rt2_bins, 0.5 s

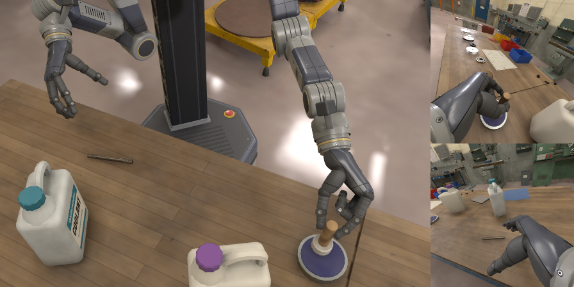R 333 -325 118, 51 51 -70, 73 -68 3, 96, tips 15 -12 123, 21 106 124, 4 106 125, -13 107 122, -28 104 102. L 813 40 115, 51 -65 -56, -79 -61 0, 7, tips 15 -31 124, 15 -62 125, 7 -44 68, -10 -41 61, -21 -40 55. Camera 1066 -250 705, -63 20 -75, 31 95 -1

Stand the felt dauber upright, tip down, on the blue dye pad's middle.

0 128 128 128 128 128 128 0 128 128 128 128 128 128 128 128 128 128 128 128 128 128 128 131 131 125 126 127 128 255 128 128 128 128 128 128 128 128 128 128 128 128 128 128 128
